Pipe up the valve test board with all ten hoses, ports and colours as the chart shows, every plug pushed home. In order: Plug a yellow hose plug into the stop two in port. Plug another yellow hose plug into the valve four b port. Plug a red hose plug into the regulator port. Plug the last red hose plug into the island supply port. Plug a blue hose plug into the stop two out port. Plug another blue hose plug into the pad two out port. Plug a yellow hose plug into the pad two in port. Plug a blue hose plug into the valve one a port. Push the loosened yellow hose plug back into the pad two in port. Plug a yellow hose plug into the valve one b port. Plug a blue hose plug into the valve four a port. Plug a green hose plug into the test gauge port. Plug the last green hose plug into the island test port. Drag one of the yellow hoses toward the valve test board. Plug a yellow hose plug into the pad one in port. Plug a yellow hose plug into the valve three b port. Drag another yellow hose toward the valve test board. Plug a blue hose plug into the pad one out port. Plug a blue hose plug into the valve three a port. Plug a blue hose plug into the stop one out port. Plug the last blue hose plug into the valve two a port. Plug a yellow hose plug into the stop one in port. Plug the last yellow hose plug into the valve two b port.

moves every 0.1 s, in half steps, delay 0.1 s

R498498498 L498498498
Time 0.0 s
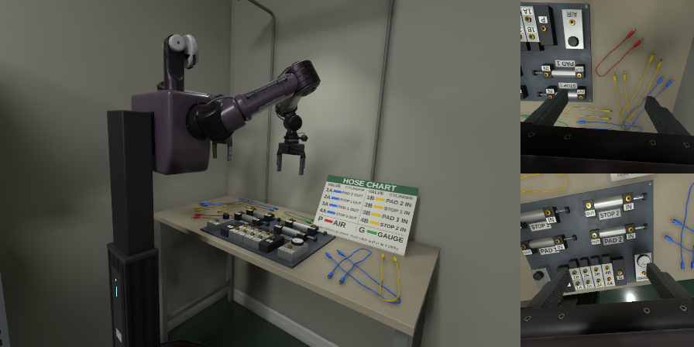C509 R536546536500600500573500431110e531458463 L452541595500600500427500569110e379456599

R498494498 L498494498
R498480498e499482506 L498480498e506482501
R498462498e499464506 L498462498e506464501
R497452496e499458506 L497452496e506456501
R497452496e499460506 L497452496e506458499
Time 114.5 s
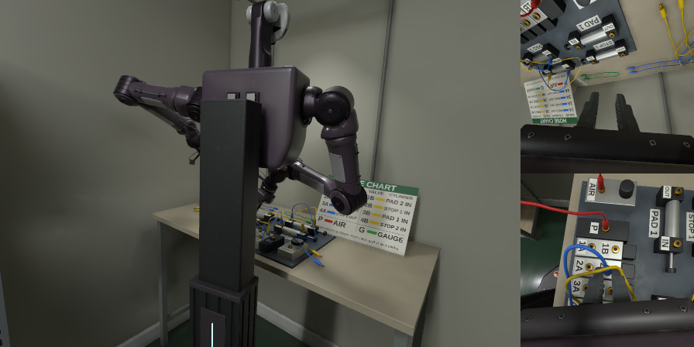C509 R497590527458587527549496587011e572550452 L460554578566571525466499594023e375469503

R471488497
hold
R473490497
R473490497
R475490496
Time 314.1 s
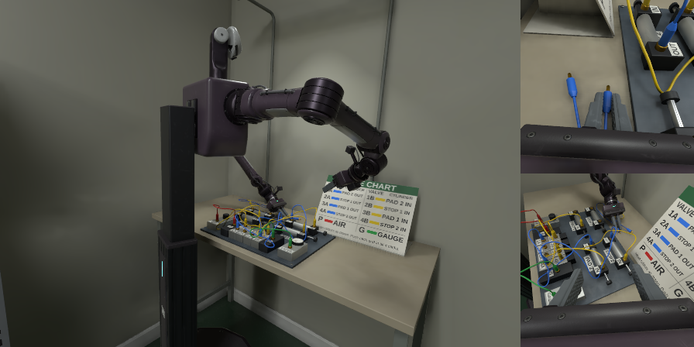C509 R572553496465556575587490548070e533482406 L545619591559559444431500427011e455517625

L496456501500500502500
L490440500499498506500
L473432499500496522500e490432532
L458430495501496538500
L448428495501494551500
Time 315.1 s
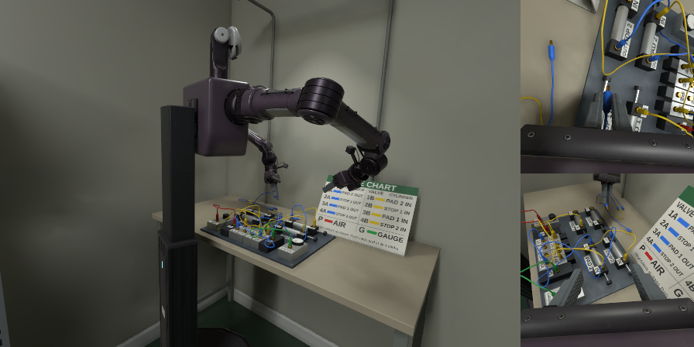C509 R572553496465556575587491548070e533482406 L527588589520586454452467418011e451485636

L414456497521482559500
L404476495525482558500e548468483
L395490493529480556500e547478481
L393498495532480553500
L398510496534482551500
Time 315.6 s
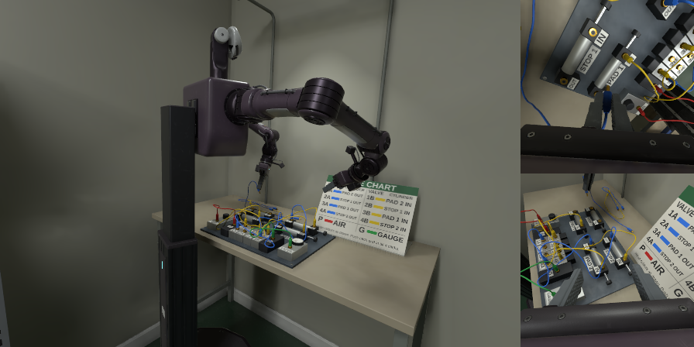C509 R572553496465556575587491548070e533482406 L500578588473593475490472405011e460474633

L408520495535484548500e571508467
L428540497532486539500e577514455
L455558500525490528500
L476566500515494516500
L488564500505498505500
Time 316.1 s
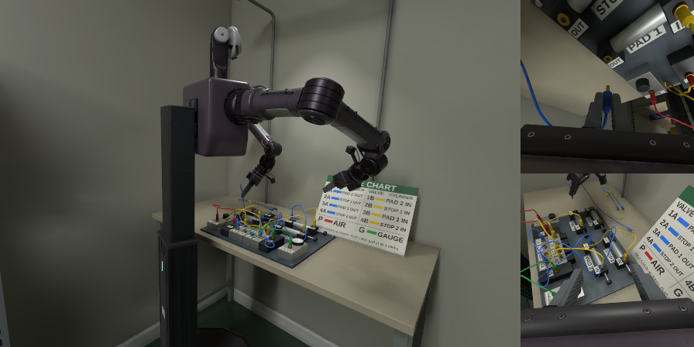C509 R572553495465556575587490548070e533481406 L482586587444582493508498400011e476479624

L494554501
L496542501
L496526501
L498514500
hold
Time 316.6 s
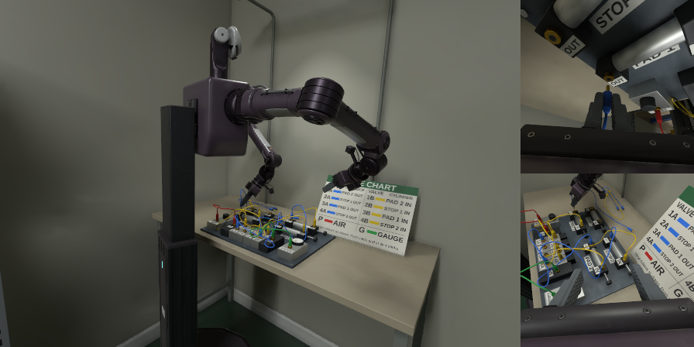C509 R572553496465556575587490548070e533481406 L480600587442581495509500400011e480488621

hold
hold
hold
hold
hold
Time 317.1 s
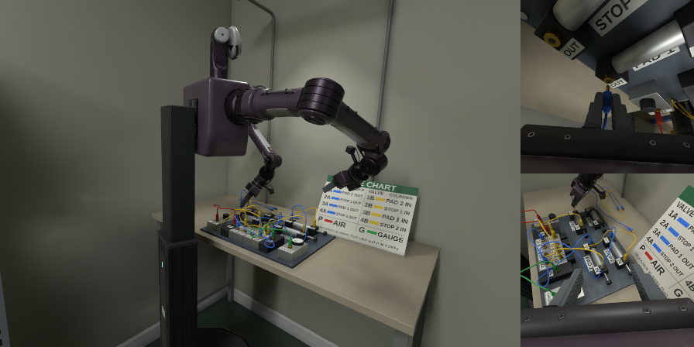C509 R572553496465556575587491548070e533481406 L481600587442581495509500400011e480489621

L498502500
L498506498
L496508499
L496510501
L496510501
L496510501
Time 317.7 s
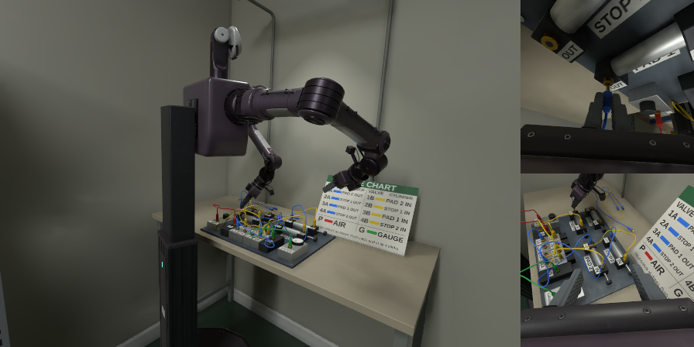C509 R572553496465556575587491548070e533481406 L481602587442581495509500400011e481490620

L496510501
L498512500
L498514500
L498514500
L498516500
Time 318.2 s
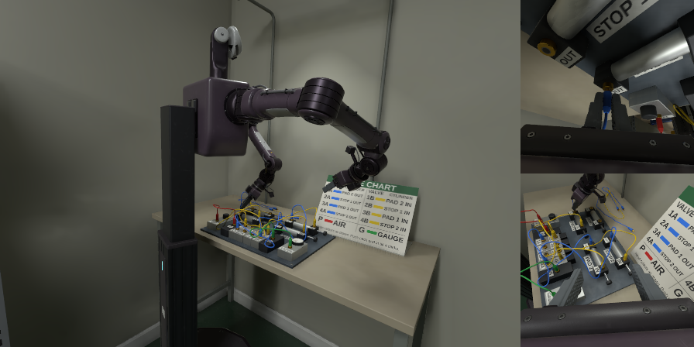C509 R572553496465556575587490548070e533481406 L481604587441581495509500400011e481492619

L496520501
L496522501
L496520501
L498500500500500498500
hold
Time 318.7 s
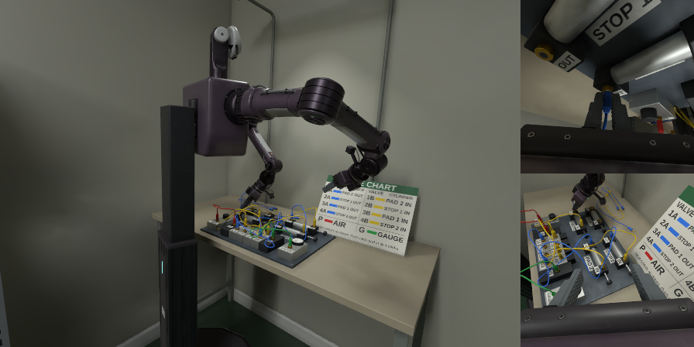C509 R572553495465556575587490548070e534481406 L481606587441580495509500400011e482493618

hold
hold
hold
hold
L498500500502500498512
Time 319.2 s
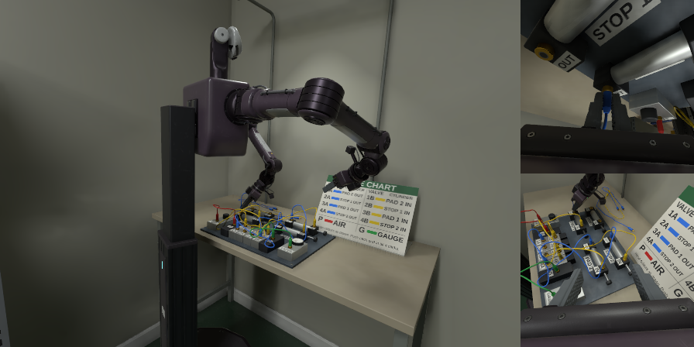C509 R572553496465556575587490548070e533482406 L480606587441581495509500400011e482493618

hold
hold
hold
hold
hold
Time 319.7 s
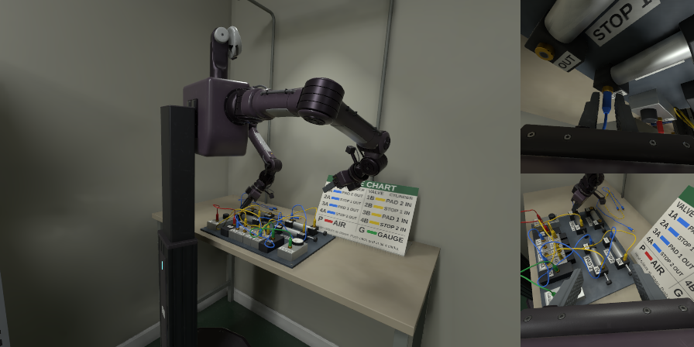C509 R572553496465556575587490548070e533482406 L481606587441581495509501400021e482493618

L498496500
L504488501
L511472502
L516454501
L523438502498500498506
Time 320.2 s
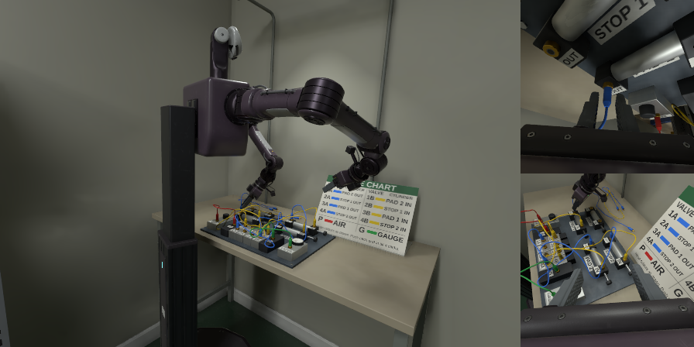C509 R572553496465556575587491548070e533481406 L483601587442581495509501400023e482491619

L523424506497500494500
L539432511495504485500
L562456519491508471500
L586478527488512457500
L604492534486516448500
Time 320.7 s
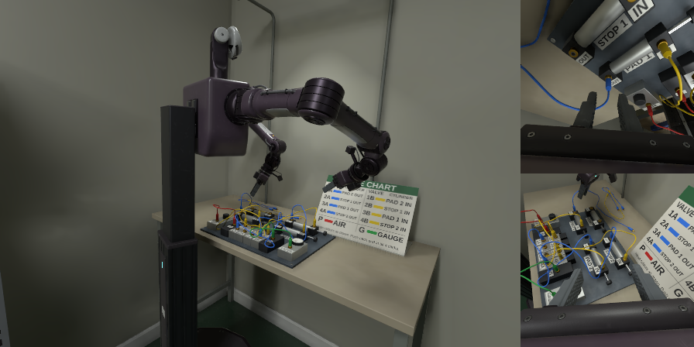C509 R572553496465556575587490548070e533481406 L494586590452588493506495400029e477478624

L612496536487518441500e460478524
L614496536489518441500
L612498534493518440500
L610502535495518440500
L601512532497518442500
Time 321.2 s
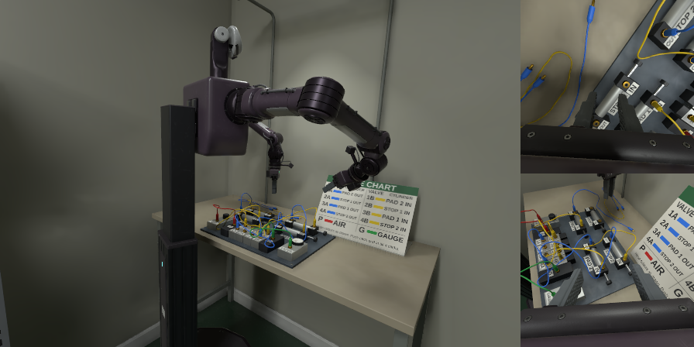C509 R572553496465556575587490548070e534481406 L527585600506599487482488402029e466474631

L588530527502518443500
L565538521503514451500e472560511
L539534513502508467500e481554506
L518522507501504482500
hold
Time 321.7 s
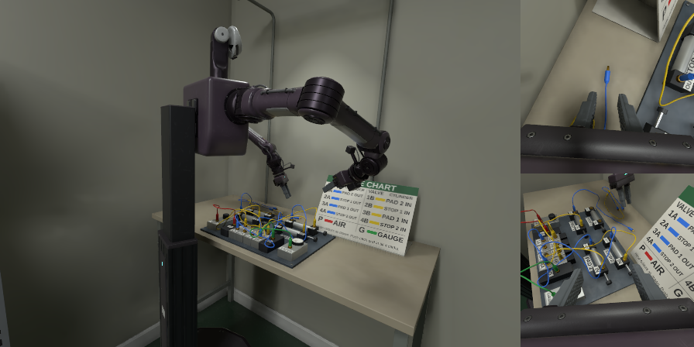C509 R572553496465556575587490548070e533481406 L546592606543589485467500406029e458485634

hold
hold
L496500501
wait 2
L496500501
hold
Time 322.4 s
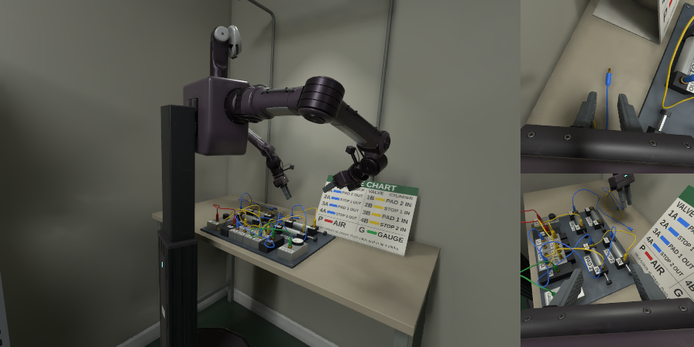C509 R572553496465556575587491548070e534481406 L547593606545588485466501406029e457486634

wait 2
L505514495496500491500
L517532491492502479500
L526552489488502468500
L536564485485502460500
L536570485482502459500
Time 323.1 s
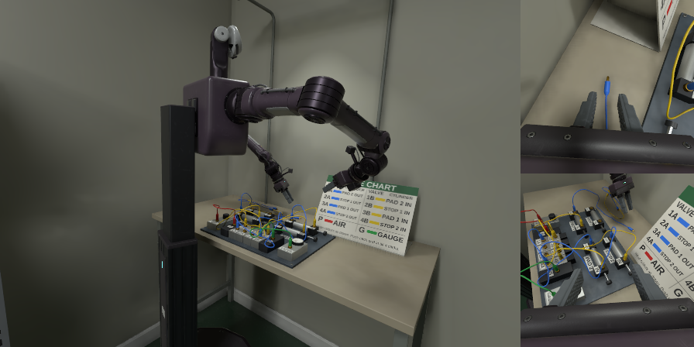C509 R572553496465556575587490548070e534481406 L551600604556580480465500406029e456494633

L534566486485502460500
L522554488491500473500
L513542492496500487500
L508528497
L500518498
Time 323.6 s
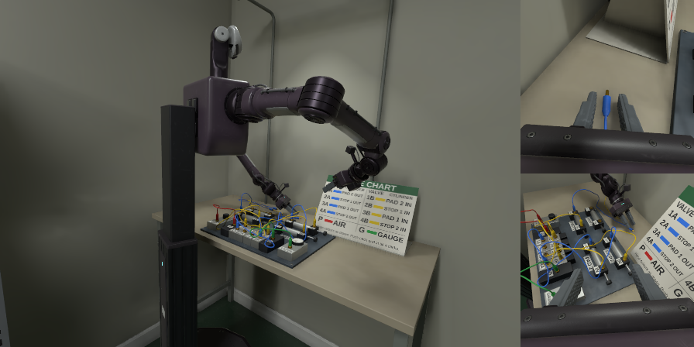C509 R572553496465556575587491548070e534481406 L558615601575560471464500407029e459515624

L498510500
L498506500500500498500
L498502500
hold
hold
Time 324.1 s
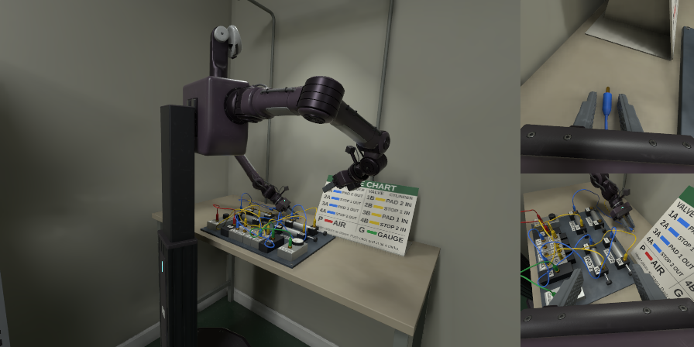C509 R572553496465556575587490548070e534481406 L559619601576558471464500407029e459518622

L498502500500500502471
hold
L498502500500500500500
hold
hold
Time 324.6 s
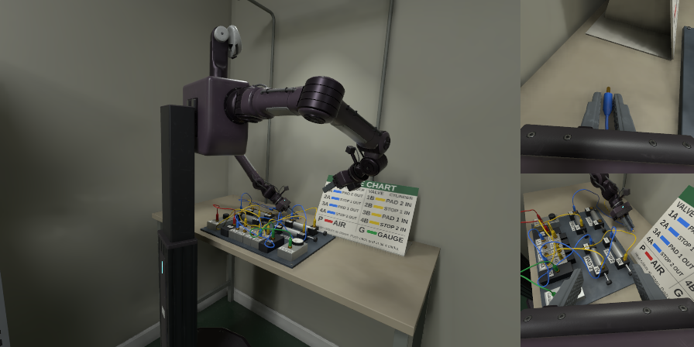C509 R572553496465556575587491548070e534481406 L559619601576558471464500407012e459518622

L498502498
L498496498
L498486498
L498466498
L494444499498498502500
L486426499491496508500
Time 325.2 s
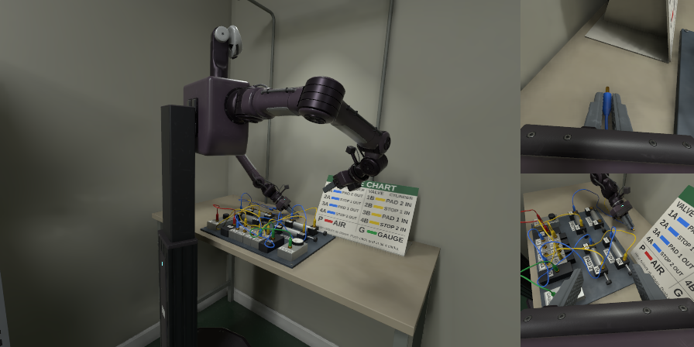C509 R572553496465556575587491548070e534481406 L559616600576558471464500407011e458516624

L476412492480492514500e473436542
L469400487471486522500e463426541
L461392485467484528500e454426537
L458386483465482531500e450428529
L456386482465480533500
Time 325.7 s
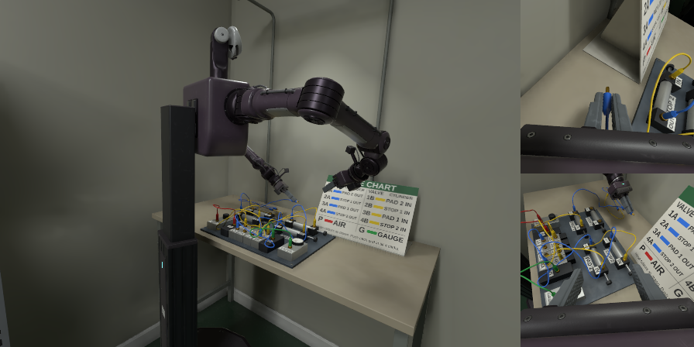C509 R572553496465556575587491548070e533482406 L554595598571563467474481405011e448498635

L456386482466478535500
L456388482466478535500
L455390476468478536500
L452396470470476538500
L449404456472476538500e482462499
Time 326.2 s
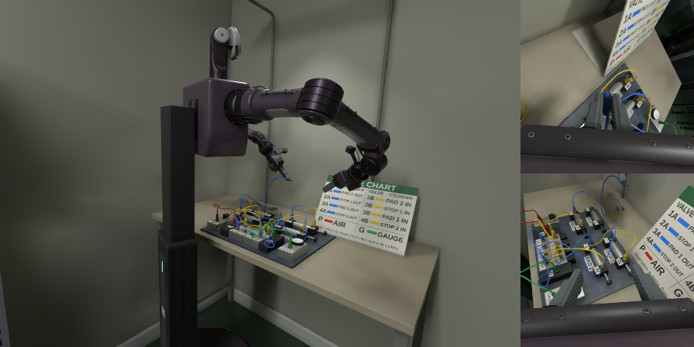C509 R572553496465556575587490548070e533482406 L543564593557571459504448415011e434483639

L444416437472476538500e488468500
L441432423475474539500e502476498
L440450415477474539500e510480498
L441478411477474541500
L445514408479472540500
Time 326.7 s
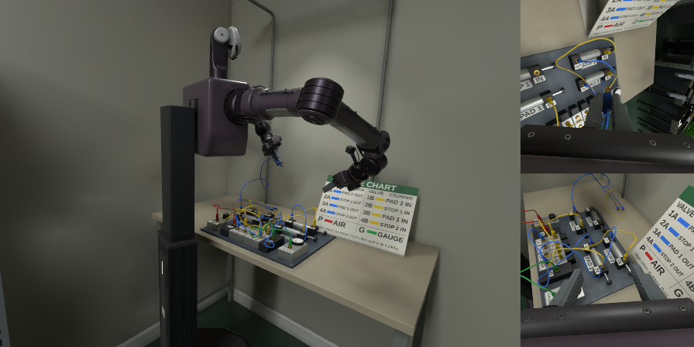C509 R572553496465556575587491548070e533482406 L527540575540578452547437438011e430475639

L446540406481472540500
L446554404483472540500
L446558404485472541500
L446560404485472541500e579530488
L446558404487472541500
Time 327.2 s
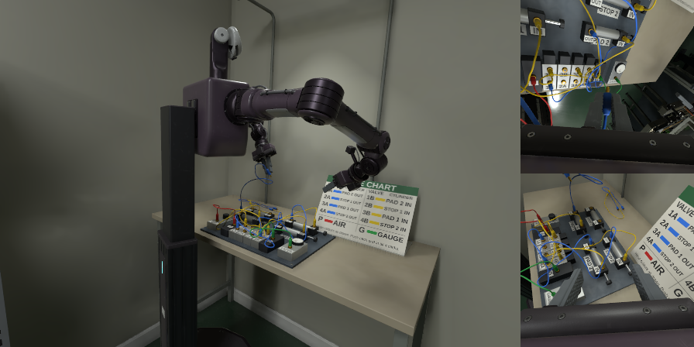C509 R572553496465556575587491548070e533482406 L512551549523581446582454465011e444480638

L444558407489470543500
L447560408491470542500
L449560412493472540500
L458562428496478531500
L471566452498486521500e534552465
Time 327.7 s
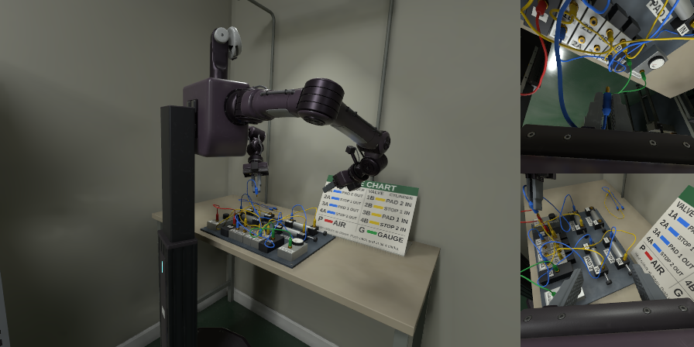C509 R572553496465556575587491548070e533482406 L499568523505582442599489494011e466494629

L483572475498492513500e518544474
L494576489e505542481
L500574498e501540482
L504568497e501534484
L506556497e503528483
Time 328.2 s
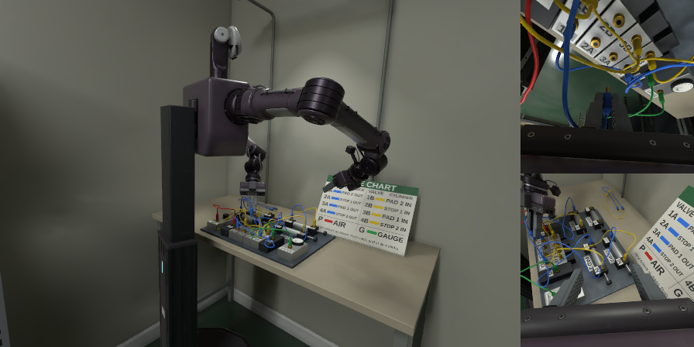C509 R572553496465556575587490548070e533481406 L495586515500581442600500501011e471507622

L505544495
L503532495
L500520498
L498510500
hold
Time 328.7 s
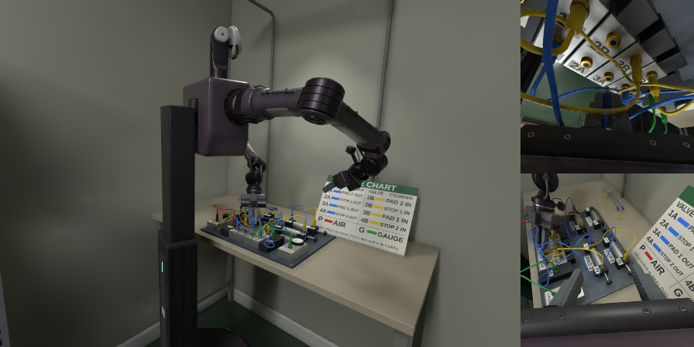C509 R572553496465556575587491548070e534481406 L497600514500581442600500501011e471513619

hold
hold
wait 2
L500498500
hold
hold
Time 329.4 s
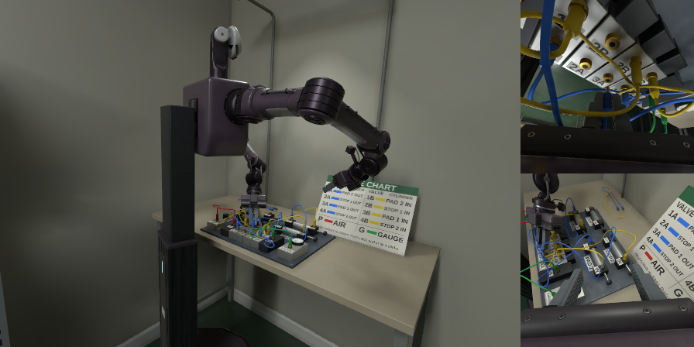C509 R572553496465556575587490548070e534481406 L497600514500581442600500501011e471513618

hold
L496500501
L496504501
L496510503
L496510503
L496510501
L496510501
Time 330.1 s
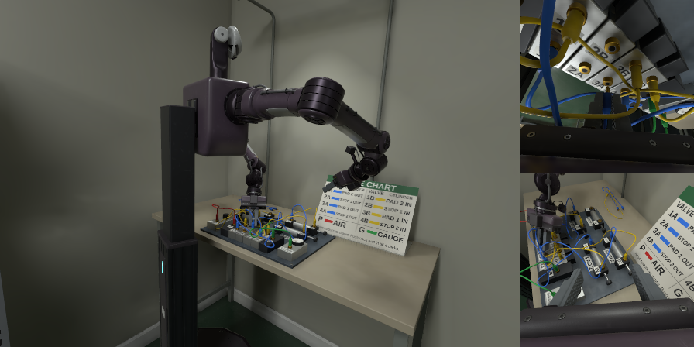C509 R572553496465556575587490548070e534481406 L497602514500581442600500501011e471514618

L498510500
L498510500
L498510500
L498514502
L498516500
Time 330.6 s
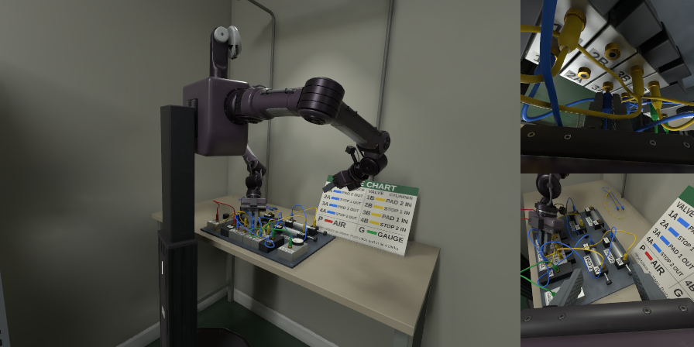C509 R572553496465556575587490548070e534481406 L497604514501581441600500501011e471515618

L498516500
L498518500
L498522500
L498526500
L498524500
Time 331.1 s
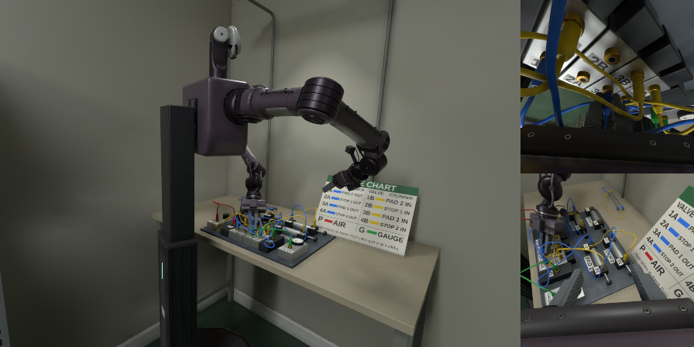C509 R572553496465556575587490548070e534481406 L497606514501580441600500501011e470516617

L498500500502500500500
hold
R498498500
hold
hold
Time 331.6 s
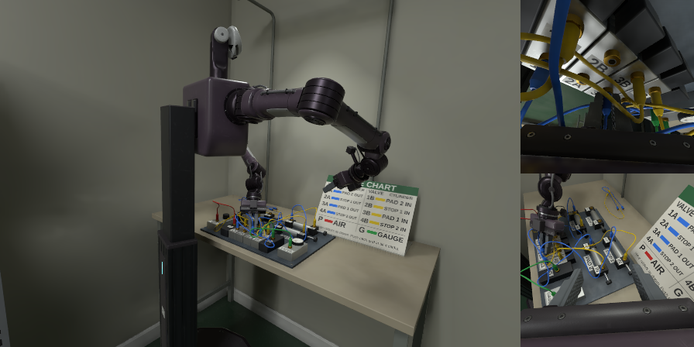C509 R572553495465556575587491548070e534481406 L497606514500581441600500500011e470517617

hold
L498506502502500500500
L498512502
L498510502
L498508502502498500512
hold
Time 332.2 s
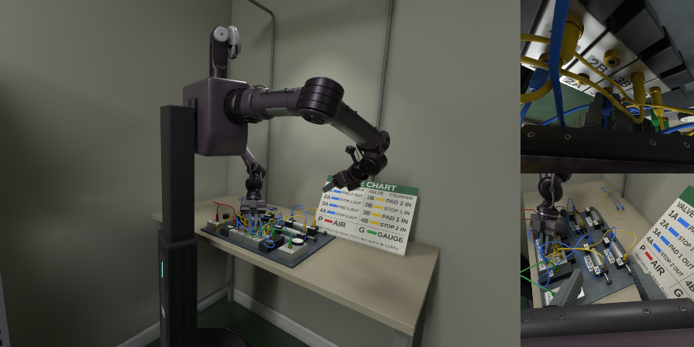C509 R572553496465556575587490548070e534481406 L497606514501581441600499500011e470517617

hold
hold
L498506500
hold
L496498501
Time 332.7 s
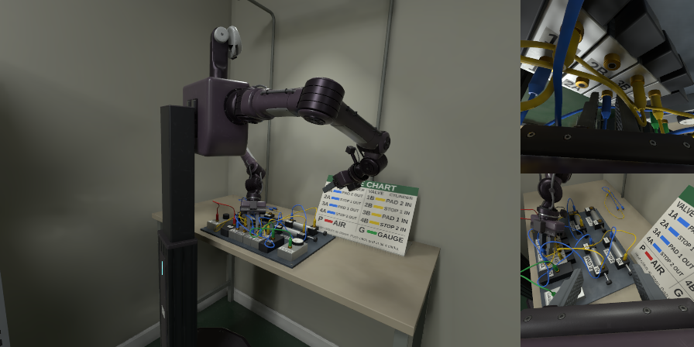C509 R572553496465556575587491548070e534481406 L497607514501581442600499501023e470517617

L497492505
L498482511
L499464516
L498444523500502500500
L496424523
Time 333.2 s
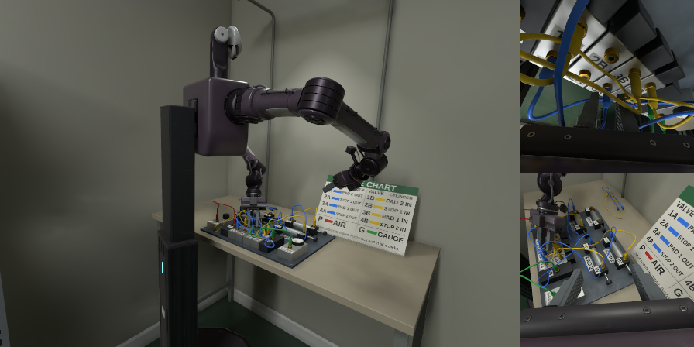C509 R572553496465556575587491548070e534481406 L497601516501581442600499501023e469515619

L496412523501504496506e497444529
L501412536503514485500
L507422558508524476500
L511448583511530470500
L515474603512536465500
